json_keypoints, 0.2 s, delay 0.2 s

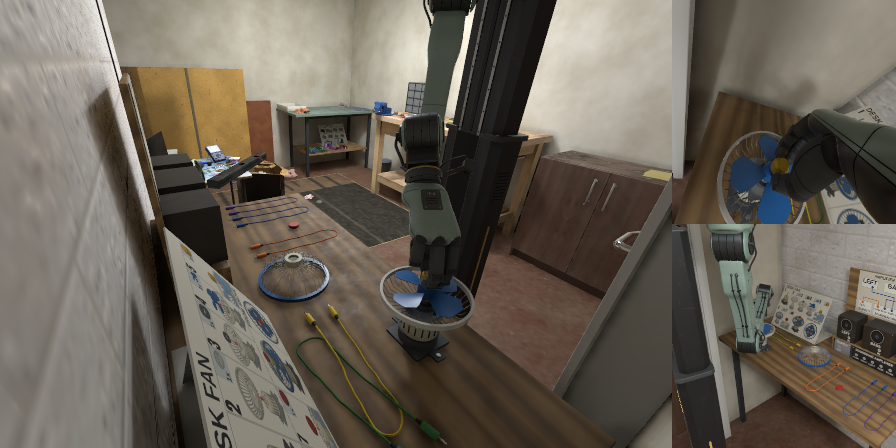R 341 453 965, 0 0 -100, 29 96 0, 25, tips 19 35 148, 31 79 150, 8 78 149, -13 52 68. Camera 653 840 1301, -27 -85 -46, -96 29 3
{"arm": {"points": [340.6, 453.1, 1084.7, 334.5, 431.4, 964.8, 347.2, 474.1, 964.7], "thumb": [19.1, 34.7, 148.3], "index": [30.7, 79.0, 150.0], "middle": [8.4, 77.8, 149.4], "ring": [-13.4, 52.1, 67.6]}}

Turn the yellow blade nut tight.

{"arm": {"points": [342.6, 452.8, 1084.6, 348.4, 431.5, 964.5, 336.4, 474.3, 964.6], "thumb": [19.1, 35.0, 148.2], "middle": [8.4, 77.7, 149.1], "ring": [-13.4, 52.2, 67.6]}}
